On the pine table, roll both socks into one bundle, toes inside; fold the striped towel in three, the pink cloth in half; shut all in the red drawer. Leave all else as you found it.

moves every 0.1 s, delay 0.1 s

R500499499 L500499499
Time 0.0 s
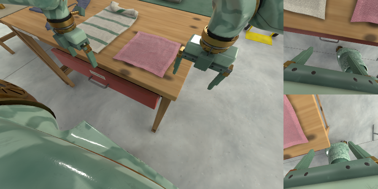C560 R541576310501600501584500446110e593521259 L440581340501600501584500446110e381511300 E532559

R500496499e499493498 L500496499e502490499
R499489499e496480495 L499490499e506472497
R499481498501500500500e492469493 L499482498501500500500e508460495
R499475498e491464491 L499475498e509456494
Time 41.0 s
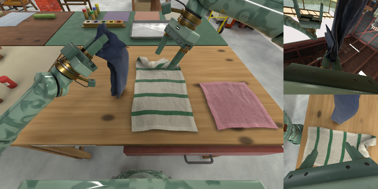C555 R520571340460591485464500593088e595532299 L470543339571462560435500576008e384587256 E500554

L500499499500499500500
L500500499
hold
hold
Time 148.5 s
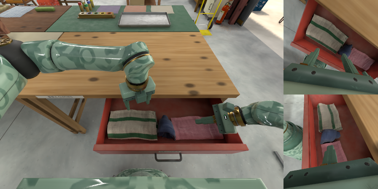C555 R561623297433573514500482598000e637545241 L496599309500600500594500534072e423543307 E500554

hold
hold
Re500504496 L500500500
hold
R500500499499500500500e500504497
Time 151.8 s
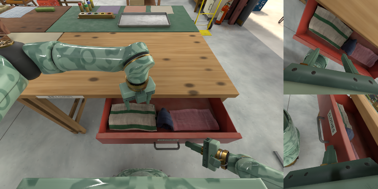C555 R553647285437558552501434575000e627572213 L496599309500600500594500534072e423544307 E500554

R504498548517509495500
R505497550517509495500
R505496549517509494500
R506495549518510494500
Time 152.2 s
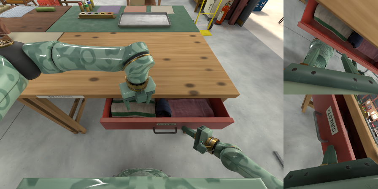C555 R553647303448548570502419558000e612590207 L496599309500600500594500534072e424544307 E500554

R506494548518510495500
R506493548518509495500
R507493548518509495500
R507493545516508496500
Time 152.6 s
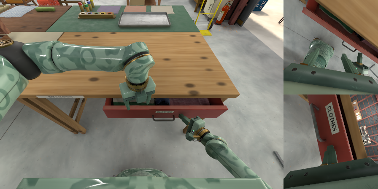C555 R553648322459534585501407537000e600602213 L496599309500600500594500534072e424544307 E500554

R507492540512507497500
R506492533507505498500
R506492528505503500500
R506493525
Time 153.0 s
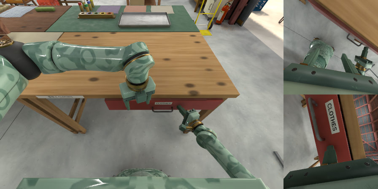C555 R553648334464526590500404528000e595606222 L496599309500600500594500534072e424544307 E500554

R506492525
R506492524
R506492520
R506493514
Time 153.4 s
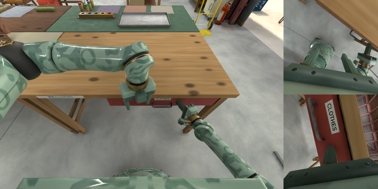C555 R553648341464526590500404528000e595607228 L496599309500600500594500534072e424544307 E500554

hold
hold
hold
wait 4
R506493501
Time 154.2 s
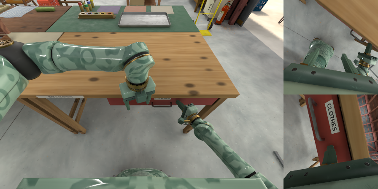C555 R553648341464526590500404528000e595607228 L496599309500600500594500534072e424544308 E500554

R506492491502502500525 L500500501500500500508
R506494476
R506494466501501500540 L500499499500500500515
R507492467501501500534
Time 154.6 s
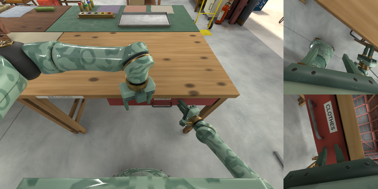C555 R555645334466525591500404527040e596605218 L496599309500600500594500534092e423544307 E500554

R508491471501500500538 L500499499500500500512
R508491474
R508491475500500500521 L500500500500500500506
R507492479e511487484
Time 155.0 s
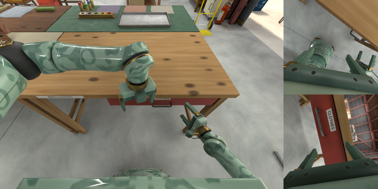C555 R558642321466525591500403526107e600600206 L496599309500600500594500534110e423544307 E500554

R504494486e510489490
R502497493e504494496
Re501498499
hold
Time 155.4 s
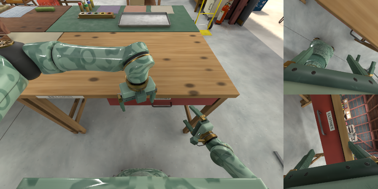C555 R560640316466525591500403526110e602597204 L496600309500600500594500534110e423544307 E500554

R500500500
hold
hold
hold
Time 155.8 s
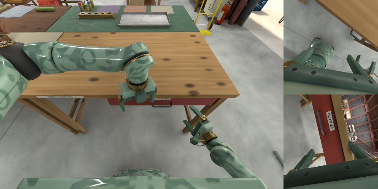C555 R560640316466525591500403526110e602597204 L496600309500600500594500534110e423544307 E500554

hold
hold
hold
hold
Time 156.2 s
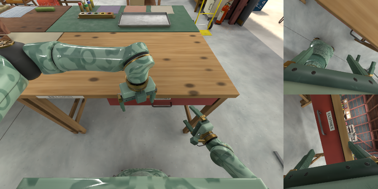C555 R560640316466525591500403526110e602597204 L496600309500600500594500534110e423544307 E500554

done
